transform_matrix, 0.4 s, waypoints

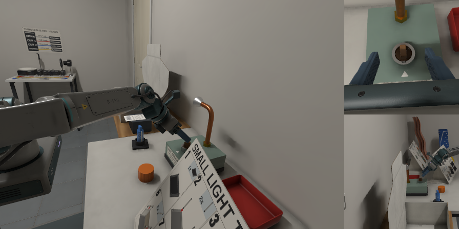R 623 -196 161, 71 -2 -70, -1 -100 2, 70. Camera 330 -661 462, 43 82 -38, 90 -44 7
matrix: 0.704 -0.012 0.710 0.623 0.005 -1.000 -0.021 -0.196 0.710 0.018 -0.704 0.161; gripper: 0.070

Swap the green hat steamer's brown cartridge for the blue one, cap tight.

matrix: 0.696 -0.012 0.718 0.638 0.001 -1.000 -0.018 -0.197 0.718 0.013 -0.696 0.139; gripper: 0.034
